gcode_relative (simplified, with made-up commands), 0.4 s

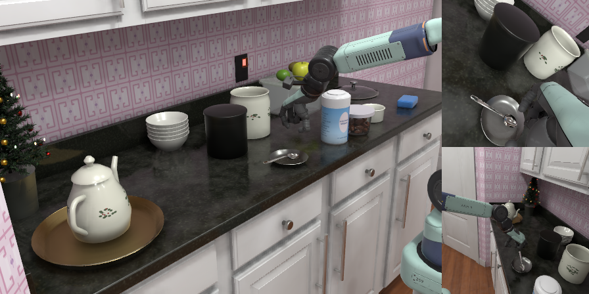R 77 -453 117, 3 5 -100, -23 -97 -6, 28, tips 16 17 107, 16 77 107, 7 44 74, -10 40 66, -22 39 59. Camera 1059 313 583, -62 -69 -38, -73 68 -5

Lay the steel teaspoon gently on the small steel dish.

G91 G1 X0.6 Y1.2 Z1.3 A0.0 B0.0 C0.0 S27.5
